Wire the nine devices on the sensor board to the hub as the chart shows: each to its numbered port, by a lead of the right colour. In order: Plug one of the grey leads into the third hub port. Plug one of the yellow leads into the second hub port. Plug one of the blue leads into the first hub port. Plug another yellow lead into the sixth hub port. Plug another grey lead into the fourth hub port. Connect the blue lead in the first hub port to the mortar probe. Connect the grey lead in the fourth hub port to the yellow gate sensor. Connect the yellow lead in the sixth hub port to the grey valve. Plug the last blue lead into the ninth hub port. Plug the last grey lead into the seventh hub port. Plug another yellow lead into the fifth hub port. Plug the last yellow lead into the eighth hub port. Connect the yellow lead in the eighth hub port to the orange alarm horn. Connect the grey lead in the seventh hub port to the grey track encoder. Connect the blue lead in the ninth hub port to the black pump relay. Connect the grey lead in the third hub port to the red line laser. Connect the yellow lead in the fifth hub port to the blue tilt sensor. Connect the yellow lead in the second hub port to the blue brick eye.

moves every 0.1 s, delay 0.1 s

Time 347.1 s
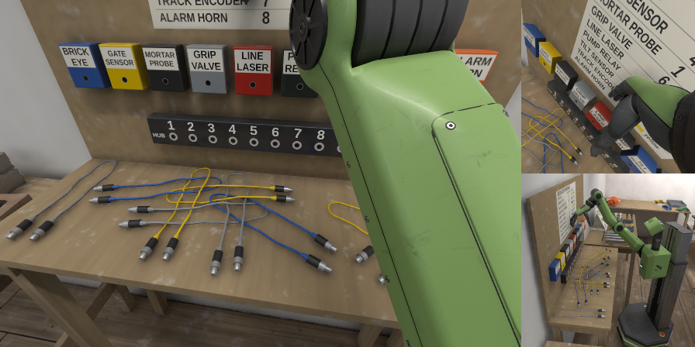C534 R494492365500600500480500598096t515488623i521606624m504606625r487607622e519500300 E489534

hold
E490505
E465518
E435533
E417542
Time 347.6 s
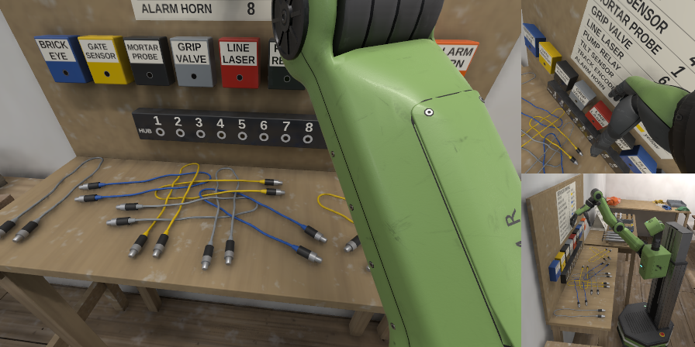C536 R483491364500600500473500596096t515488623i521606624m504606625r487607622e514499302 E485536

E420540
E445528
hold
hold
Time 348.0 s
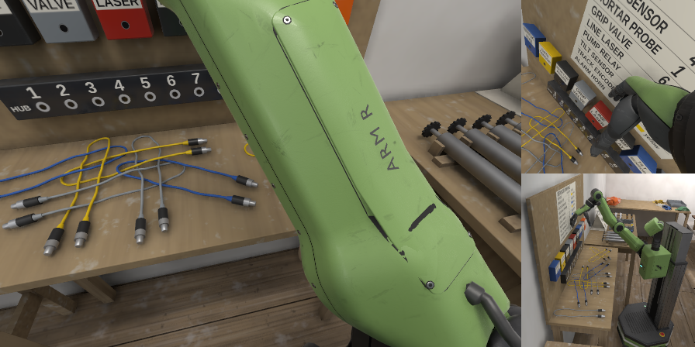C545 R443488354500600500445500583096t515488623i521606624m504606625r487607622e490496304 E467545

hold
hold
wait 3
Ri499500500m500495500r500499500
Ri497500500m500471496r500482501
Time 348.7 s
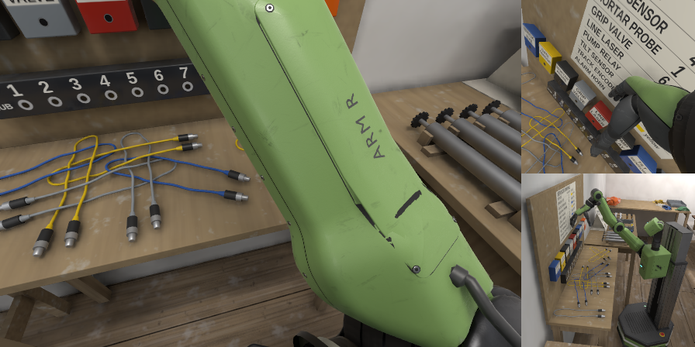C546 R440487353500600500443500582096t515488623i521606624m504606625r487607622e489496304 E466546

Ri495500500m501446477r501452490
Ri495500500m502447460r502438461
Rm502469455r502456449
Rm501490471r502482461
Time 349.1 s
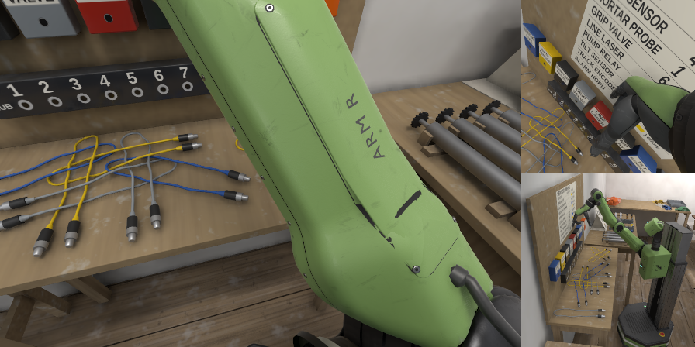C546 R440487353500600500443500582072t515488623i515605624m506545587r489542587e489496304 E466546

Rr501498480
hold
Rr500500495
Rr500500498
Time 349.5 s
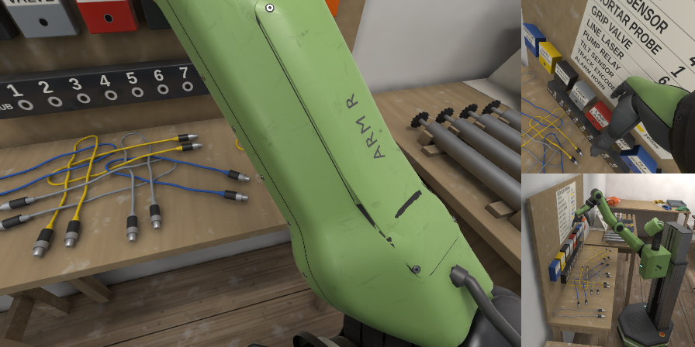C546 R440487353500600500443500582072t515488623i515605624m506544575r490540566e489496304 E466546

hold
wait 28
R496499503502500503500t500504501i500491502
R492498506505500506500t500512502i500483502
R490500508507499509500t500511501i500484501
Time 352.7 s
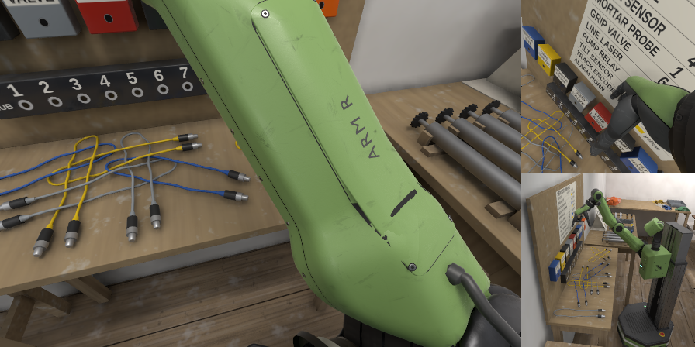C546 R439487354497600502443496582067t515490624i515600625m506544575r490540566e488497305 E466546

R490501509509499511500t500513500i500489500
R492503507510500513500t500510500i500489500
R495505505509500513500t500511500i500488500
R499509502509500513500t500512500i500489500
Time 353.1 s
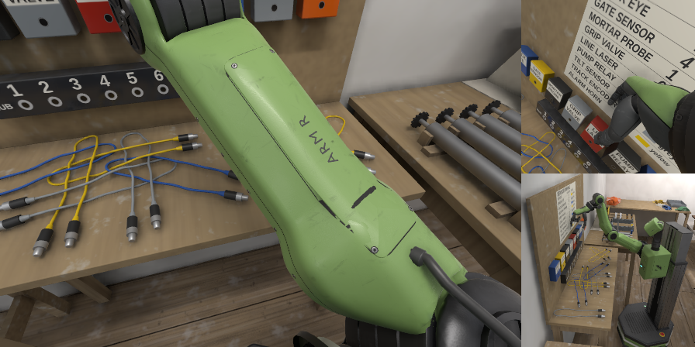C546 R435487357479597516445475580042t515506625i515582626m506544575r490540566e482511313 E466546

R502512500509500514500t500511500i500488500
R506515497508501514500t500510500i500495500
R509517495508501514500t500509500i500494500
R513520492507501513500t500499500
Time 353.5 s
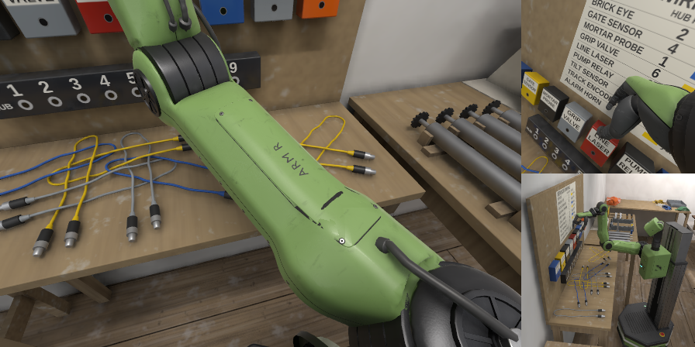C546 R436494357458586530455452575022t515520625i515571626m506544575r490540566e477536320 E466546

R516524490506502513500t500507498i501487497m500500498r500500499
R517525489505502513500t500503500i500498500m501500500r500500501
R518524488504502512500t500505500r500500501
R516521489503502509500i499501500m500500501r500500501
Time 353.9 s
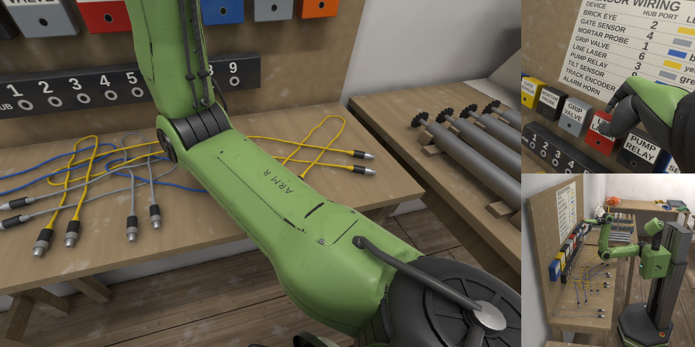C546 R443504353443573538468438571015t515524624i516566625m507544574r490540566e477556322 E466546

R514517491502501507500i500502500
R508510495501501504500t500501500i500502500
hold
hold
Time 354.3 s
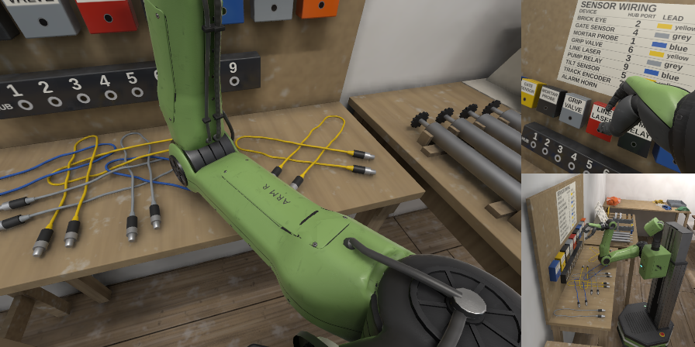C546 R446508351438568540474434570015t515525624i516567625m506544574r490540567e478564322 E466546

R500499499500500499500
R500500499
hold
R499498500
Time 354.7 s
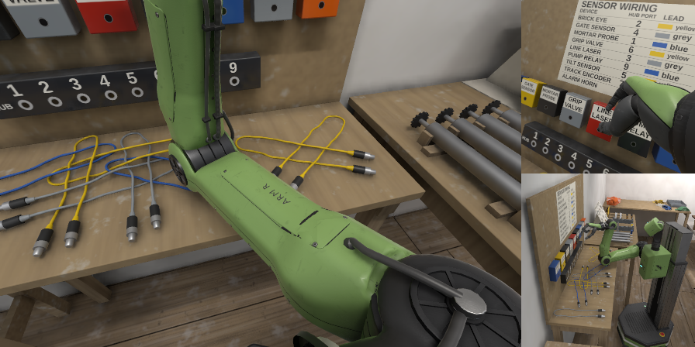C546 R446508351439568540473434570015t515525624i516568625m506544574r490540567e478564322 E466546

R500494500e500494500
R500490500e500491500
R500487500e500487499
R500483500e500483499
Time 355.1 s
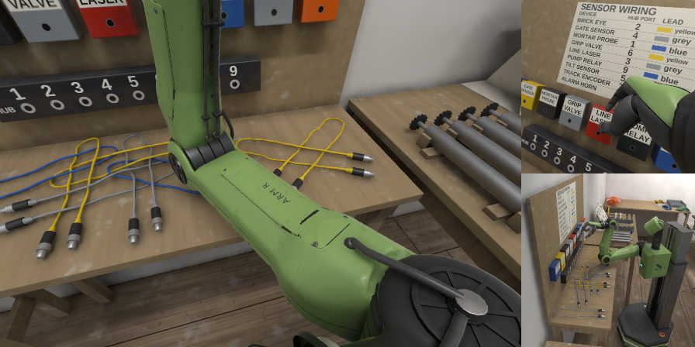C546 R446507351439568540473434570015t515525624i516568625m506544574r490540567e478564322 E466546

R500480500e500480499
R500477500e500478500
R500474500e500474501
R500475500e500475501
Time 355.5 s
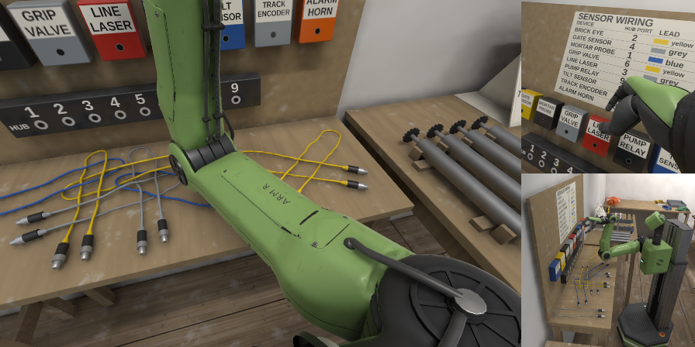C546 R446508351439568540473434570015t515526624i516568625m506544574r490540567e478565322 E466546

R500478500e500478500
R500478500e500478500
R500480500e500480500
R500482500e500482500
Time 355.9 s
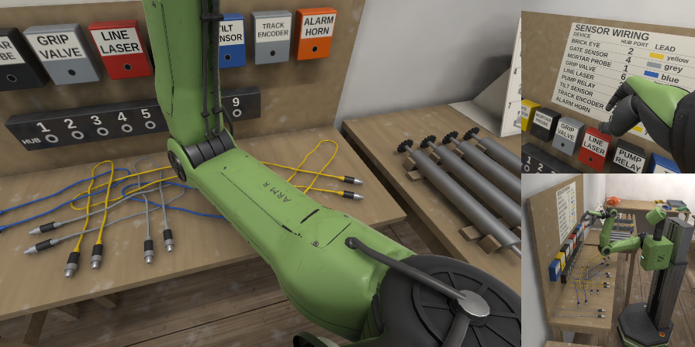C546 R446506351439568540473434570015t515526624i516568625m506544574r490540567e478562322 E466546

R500482500e500483500
R500481500e500482500
R500481499e499481499
R500480499e499480499
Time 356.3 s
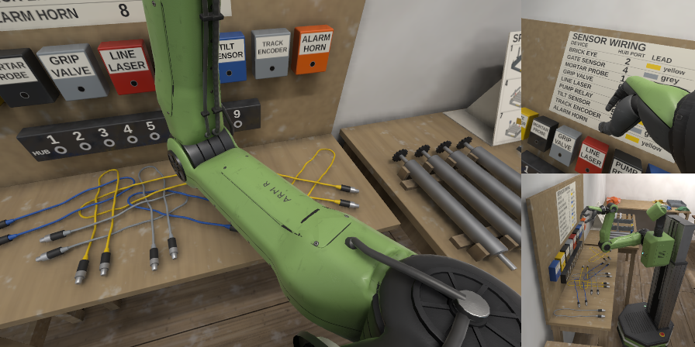C546 R446506351439568540473434570015t515526624i516568625m506544574r490540567e478563322 E466546

R500478500e500478500
R500479500e500479500
R500480500e500481500
R500481500e500481500
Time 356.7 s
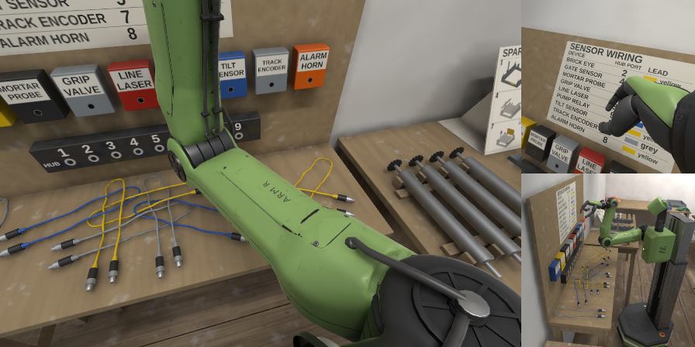C546 R446506351439568540473434570015t515526624i516568625m506544574r490540567e478563322 E466546

R500482500e500483500
R500482500e500483500
R500481500e500482500
R500481500e500482500
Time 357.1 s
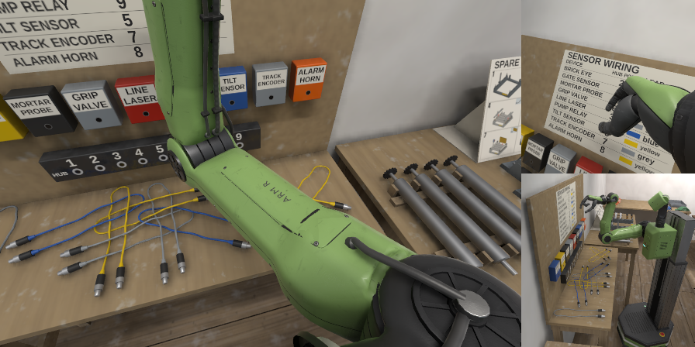C546 R446506351439568540473434570015t515526624i516568625m506544574r490540567e478562322 E466546

R500482500e500482500
R500482500e500483500
R500481500e500481500
R500481500e500481500
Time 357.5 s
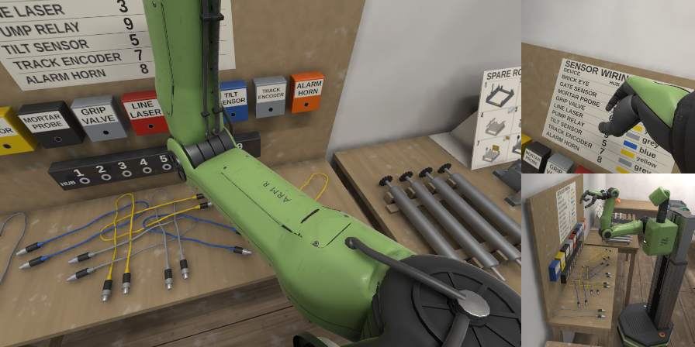C546 R446506351439568540473434570015t515526624i516568625m506544574r490540567e478563322 E466546

R500481500e500481500
R500481500e500481500
R500481500e500482500
R500481500e500481500
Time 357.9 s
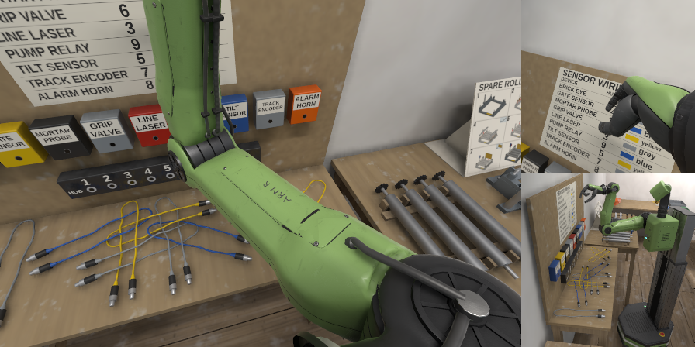C546 R446506351439568540473434570015t515526624i516568625m506544574r490540567e478563322 E466546

R500480500e500480500
R500479499e500479500
R500480499e500481500
R499482500e499482499
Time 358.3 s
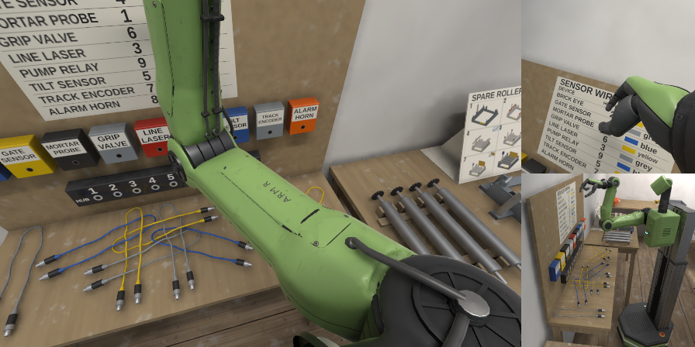C546 R446506351439568540473434570015t515526624i516568625m506544574r490540567e478563322 E466546

R499484500e500485499
R500487500e500488499
R500491500e500492499
hold
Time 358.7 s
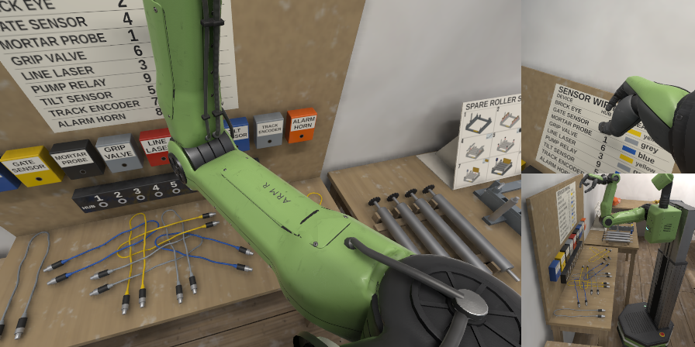C546 R446508351439568540473434570015t515526624i516568625m506544574r490540567e478564322 E466546

R500499500
hold
hold
hold
B499500496
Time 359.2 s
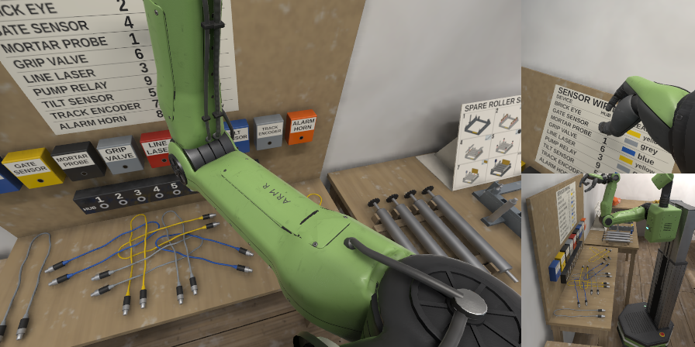C546 R446508351439568540473434570015t515526624i516568625m506544574r490540567e478563322 E466546

B495500483
B489500465
B484501449
R505498498 B481501439
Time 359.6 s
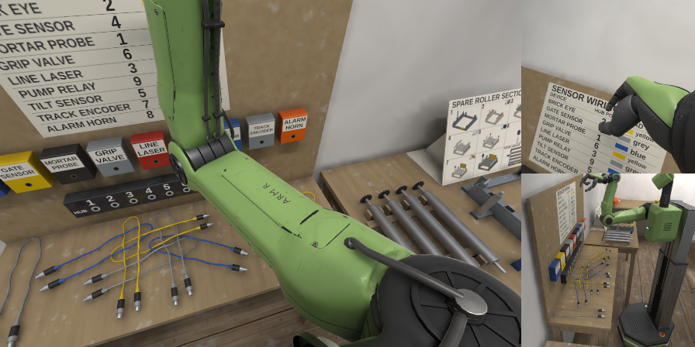C546 R446508351439569540473434571015t515526624i516568625m506544574r490540567e479563321 E466546

B480501437
B482501442
B485501451
B489500465
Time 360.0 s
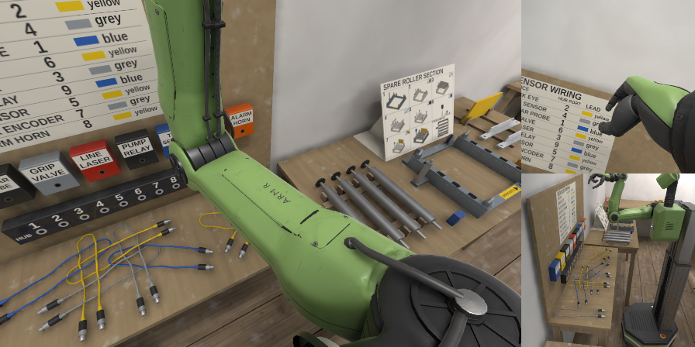C546 R447508351439568541473434570015t515526624i516568625m506544574r490540567e477563322 E466546

B494500484
R497500500 B499500500
B501500512
B500500522
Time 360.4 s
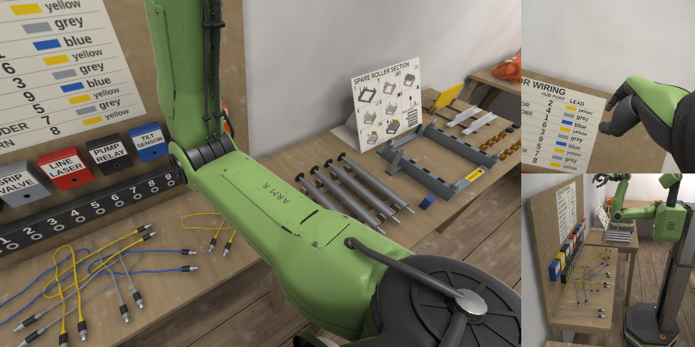C546 R446508351439568540473434570015t515526624i516568625m506544574r490540567e477563322 E466546

B500500530
R501499498 B500500538
B500500545
R498500500500500500500 B500500553
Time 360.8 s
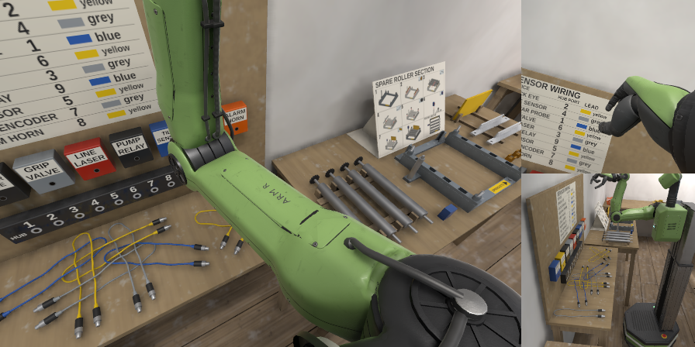C546 R446508351439568540473434570015t515526624i516568625m506544574r490540567e475563321 E466546

B500500560
B500500566
R499500499 B500500570
B500500574
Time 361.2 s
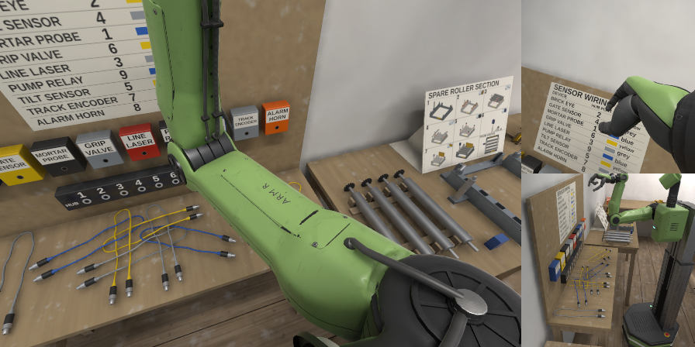C546 R446508351439568540473434570015t515526624i516568625m506544574r490540567e477563322 E466546

B500500578
B500500581
B500500582
B500500582
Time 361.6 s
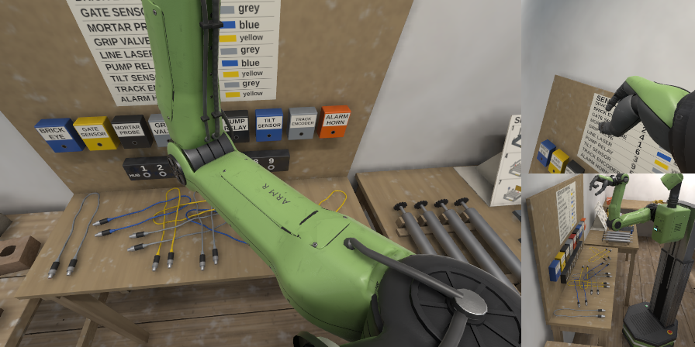C546 R446508351439568540473434570015t515526624i516568625m506544574r490540567e477563321 E466546

B500500581
B500500579
B500500577
B500500573
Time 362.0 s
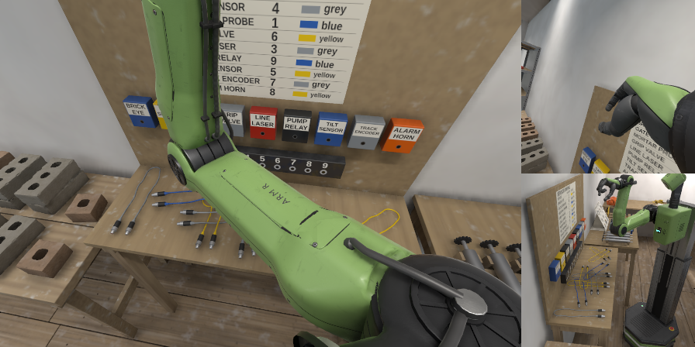C546 R446508351439568540473434570015t515526624i516568625m506544574r490540567e475563321 E466546

B500500568
B500500562
B500500556
B500500549
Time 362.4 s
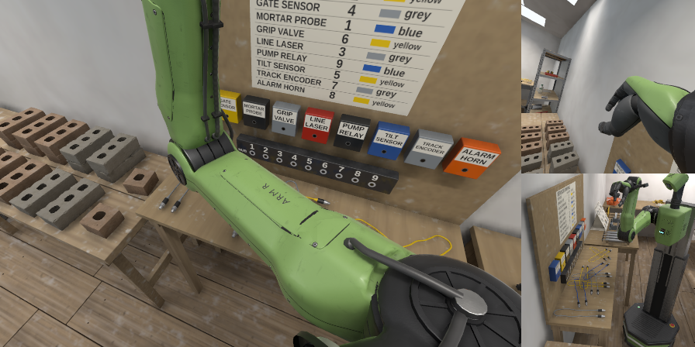C546 R446508351439568540473434570015t515526624i516568625m506544574r490540567e478563322 E466546

R501500500 B500500541
B500500532
B500500524
B500500516
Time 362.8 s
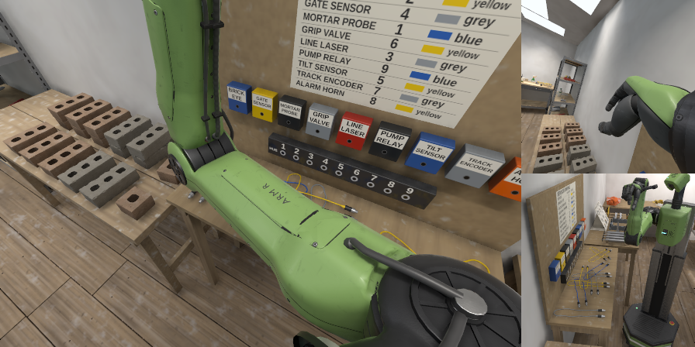C546 R446508351439568540473434570015t515526624i516568625m506544574r490540567e478563322 E466546

R501500500
hold
hold
hold
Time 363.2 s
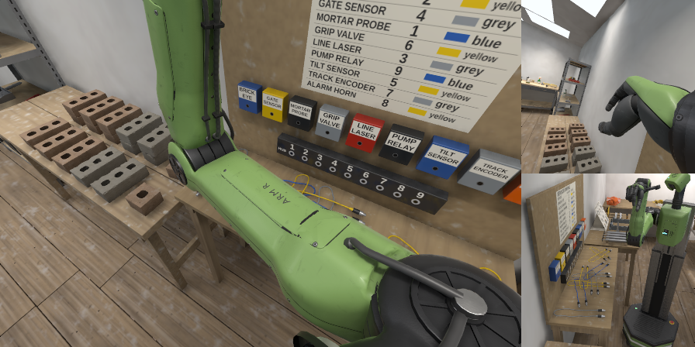C546 R446508351439568540473434570015t515526624i516568625m506544574r490540567e478563322 E466546

hold
hold
R504511503499502501500
R509524507497503502500
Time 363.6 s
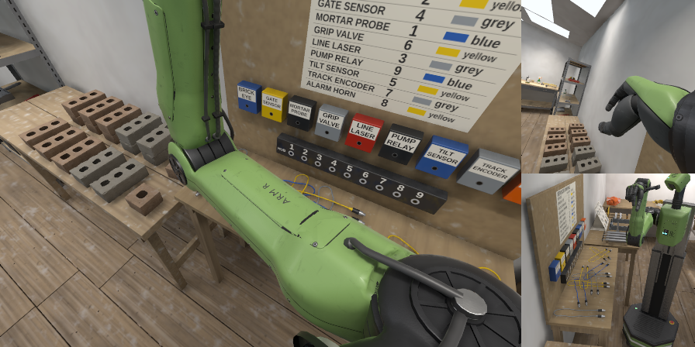C546 R446508351439568540473434570015t515526624i516568625m506544574r490540567e478563322 E466546

R514535510495505502500
R516542511494506502500
R518547511493507501500
R518549511492507501500
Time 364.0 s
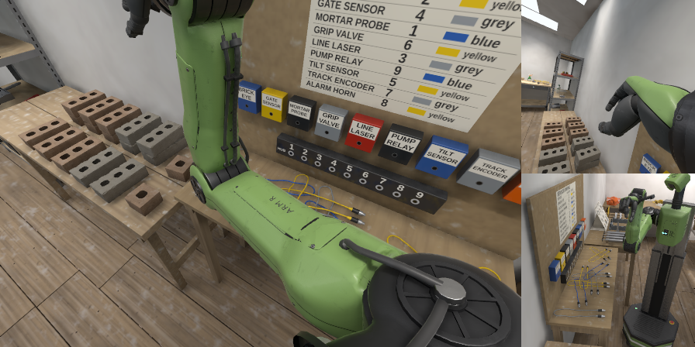C546 R454527356440570540482440578015t515526624i516568625m506544574r490540567e485581322 E466546

R518550510492508501500
R519550510493508502500
R519549510494508501500
R519549509493508501500
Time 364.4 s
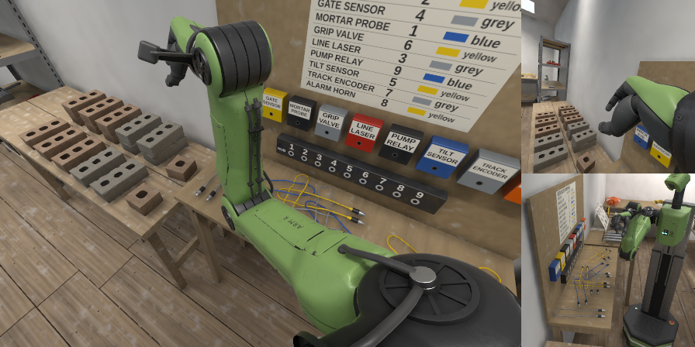C546 R461546360443572539492448585015t515526624i516568625m506544574r490540567e495596321 E466546

R519549509493508501500
R520549508493508501500
R520550508493508500500
R520550508493508500500
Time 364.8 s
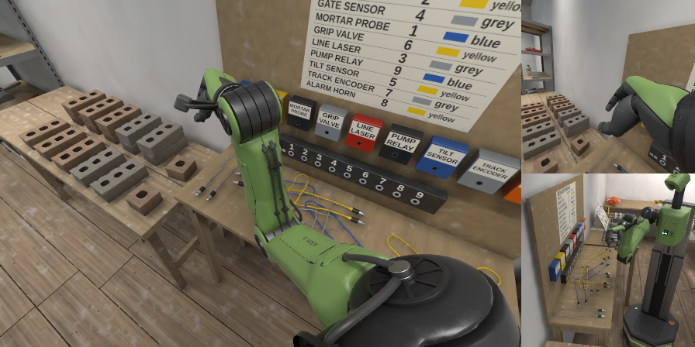C546 R469568363446575538504457590015t515526624i516568625m506544574r490540567e511612315 E466546

R520549507493508501500
R520549506493508501500
R521549505493507501500
R521549505494507501500
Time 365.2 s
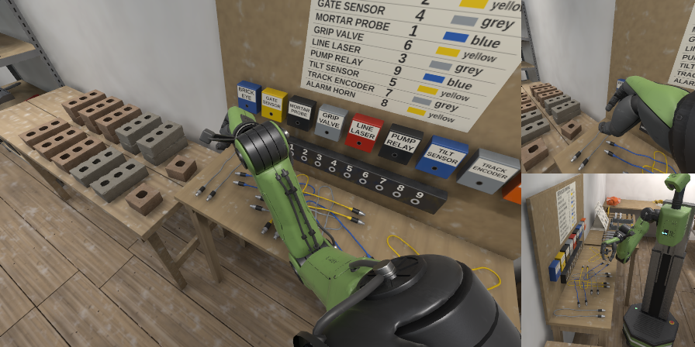C546 R478590366450579536515467593015t515526624i516568625m506544574r490540567e529623306 E466546

R522549505494507501500
R522549505493507502500
R522549505493507502500
R522549505494507502500
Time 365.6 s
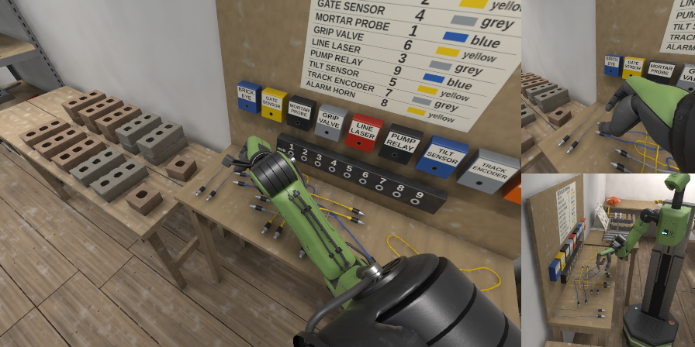C546 R487612368452581534526476594015t515526624i516568625m506544574r490540567e548627296 E466546

R523548505494507502500
R524548504494507502500
R524547503494506502500
R523544503495506503500
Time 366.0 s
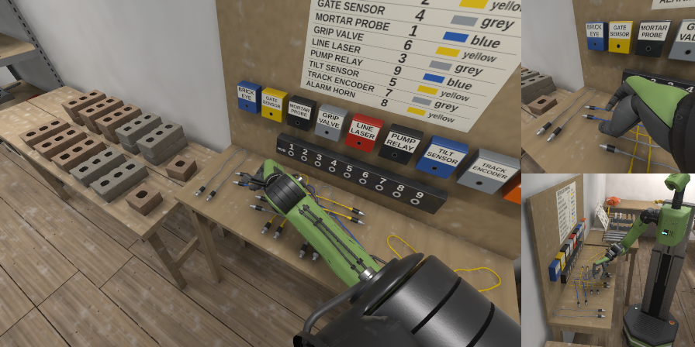C546 R499636370452583530536487592015t515526624i516568625m506544574r490540567e565626286 E466546

R521538503496505503500
R518532502496505502500
R514525502497504501500
R510518501498503501500
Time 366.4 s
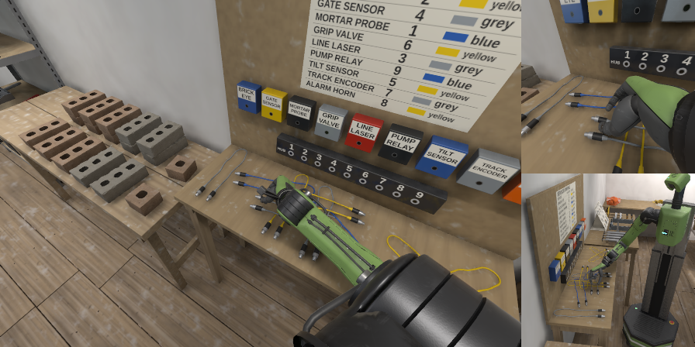C546 R506650371451583529543494590015t515526624i516568625m506544574r490540567e571624283 E466546

R506510500
hold
hold
hold
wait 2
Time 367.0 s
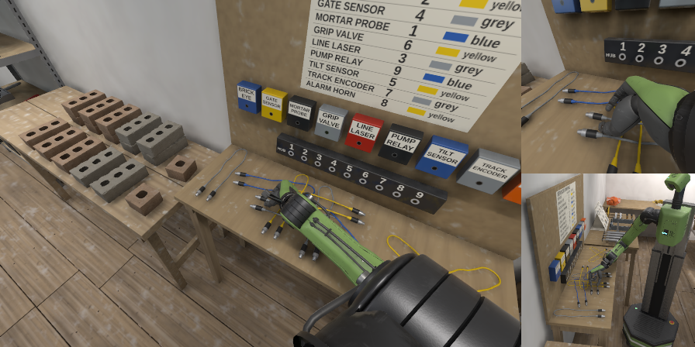C546 R508653371451583528544495589015t515526624i516568625m506544574r490540567e572624282 E466546

R499499500
hold
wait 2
R495503509
R490506518
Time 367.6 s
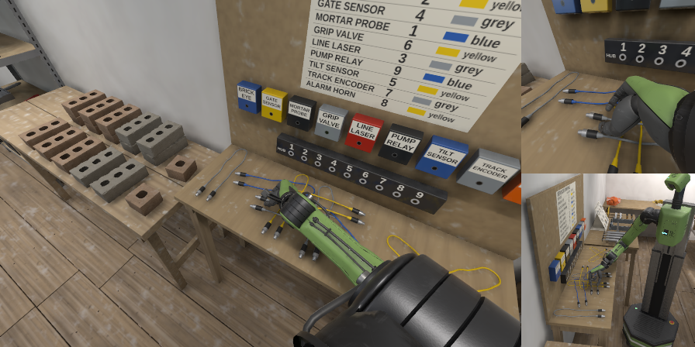C546 R508653372451583528544495590015t515526624i516568625m506544574r490540567e570625283 E466546

R489512516499500500500
R492517509499499501500
R496516504499499501500
R498512502
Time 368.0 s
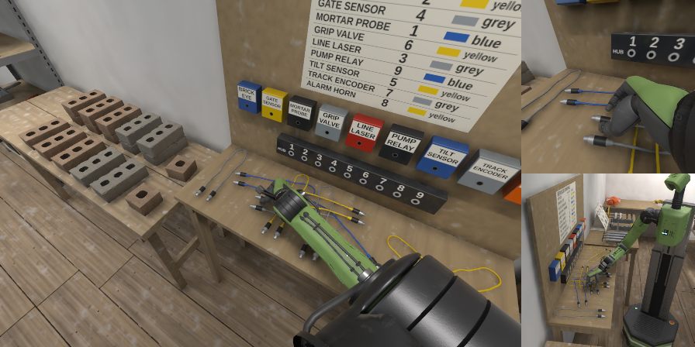C546 R504658377451583527544497590015t515526624i516568625m506544574r490540567e564627284 E466546

R499506501
hold
hold
Rt499500500
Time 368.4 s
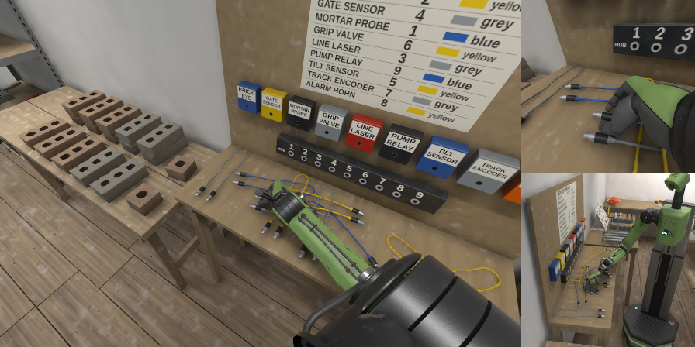C546 R503661378450582526543497590015t516526624i516568625m506544574r490540567e562628284 E466546

hold
hold
R500501501
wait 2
Rt499504500i499496500
hold
Rt500505500i500495500
Rt499505500i500495500
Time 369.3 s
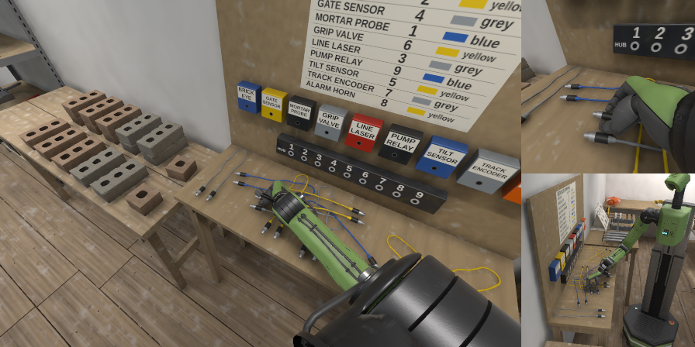C546 R503661378450582526543497590011t516528625i515565625m506544574r490540567e562628284 E466546

R501501501t499505500i501495500
Rt499505500i501495500
Rt499505500i501494500
Rt499506498i501494498r500500499
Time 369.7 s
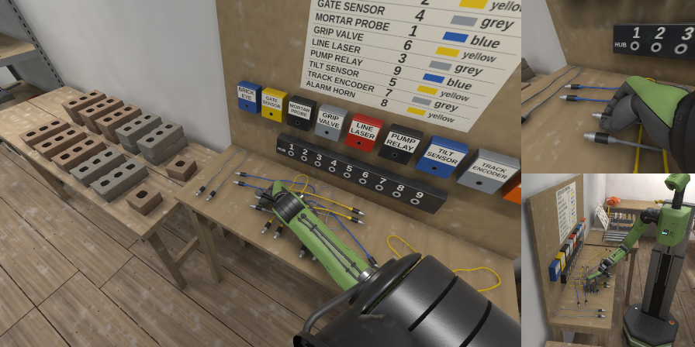C546 R503661378450582526543497590005t516532625i516560626m506544574r490540567e562628284 E466546

Rt500517494i502485494m500500497r500500497
Rt501526489i504476489
Rt502529488i505475488m500500497r500500497
R501496500t502529488i505474488m500500497r500500497
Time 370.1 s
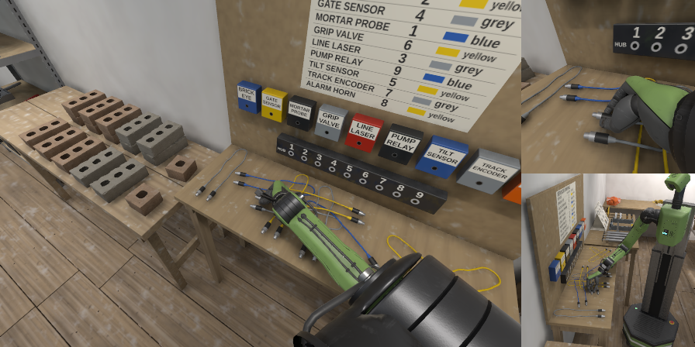C546 R503661378450582526543498590002t517534624i516558625m506544572r490540564e562628284 E466546

R500491500t502528488m500500497r500500497
R500488500t501521492i503480492m500500497r500500497
R500486500501501499500t501513496i502488496m500500497r500500497
R500487500m500500497
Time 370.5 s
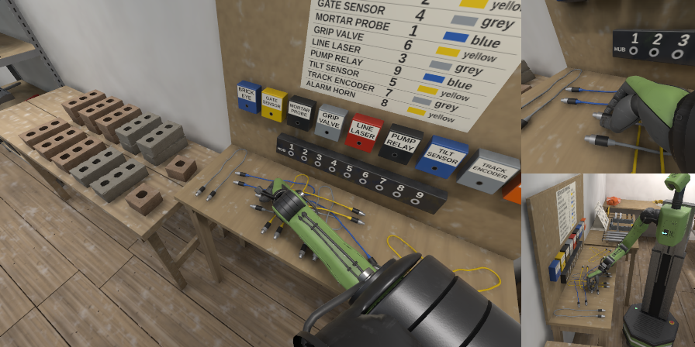C546 R503657378451583527544497590002t516534624i516558625m506544569r490540560e563628284 E466546

R499489500m500500497r500501497
R500494500m500500497
hold
R500500500m500501497r500501499
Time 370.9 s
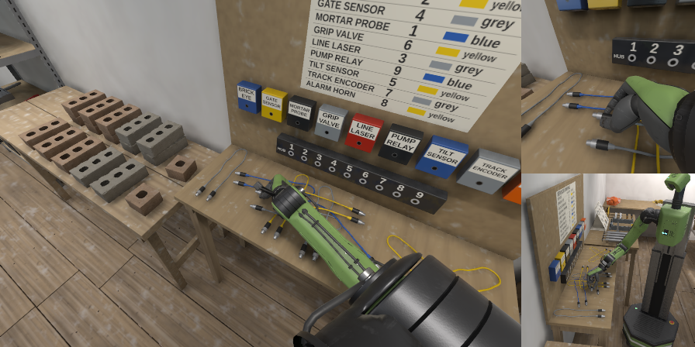C546 R503654378451583528545496589003t516533624i516559626m506544565r490541557e563627286 E466546

hold
hold
R499498500499503503500t501515495i502485495r500501499
R498496500497507505500t502517494i503484494
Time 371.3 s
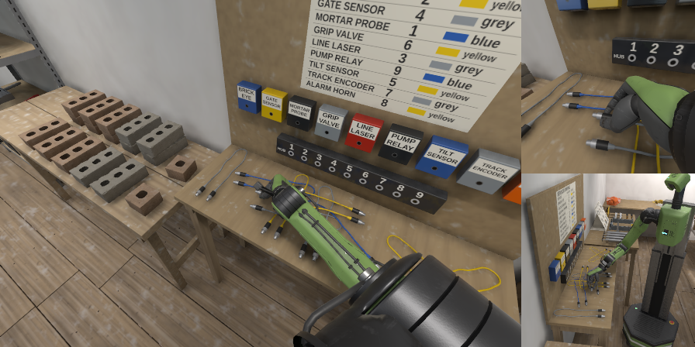C546 R503653378451582528546497589003t516533624i516559626m506545563r490542556e563627286 E466546

R497494500495510507500
R496493501495512509500
R496492501494514510500
R496491500494515510500
